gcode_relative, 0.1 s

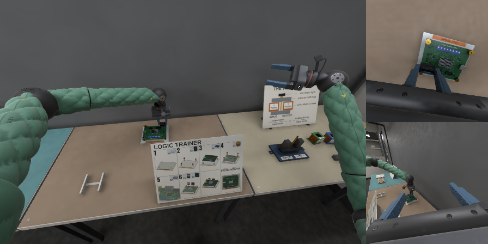R 793 -369 477, 46 89 -7, 87 -43 23, 110. L 858 164 106, -1 -1 -100, -13 99 -1, 37. Base. Camera 149 1 766, 74 3 -68, 4 -100 0

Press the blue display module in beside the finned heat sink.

T2 G91 G1 X12.7 Y13.3 Z-3.9 A0.0 B0.0 C0.0 S27.5
